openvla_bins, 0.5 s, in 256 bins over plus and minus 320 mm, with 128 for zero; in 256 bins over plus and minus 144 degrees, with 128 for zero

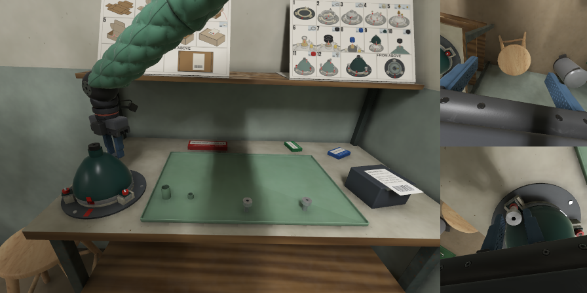R -337 19 654, -3 90 44, 92 20 -35, 31. L -662 -68 325, -3 90 44, -100 -3 0, 110. Base. Camera 401, 3 -90 -44

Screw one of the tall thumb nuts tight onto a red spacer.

128 130 129 129 90 110 0 128 128 128 128 128 128 255 128 128 128
